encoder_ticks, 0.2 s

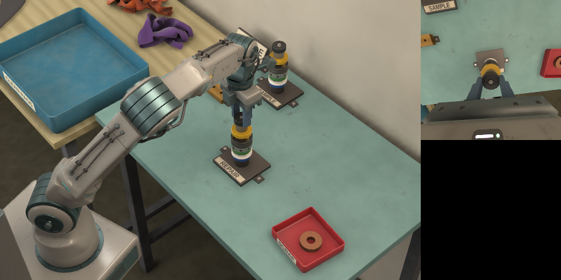R joints 64 37 61 96 -35 67 -154, 536 -194 185, 1 -1 -100, -35 -94 0, 36. Torso joints 516. Camera -536 -871 1455, 55 40 -73, 55 -83 -4
2777,2465,2740,3139,1655,2815,296,36,516

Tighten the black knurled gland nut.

2758,2449,2706,3138,1678,2805,410,26,516
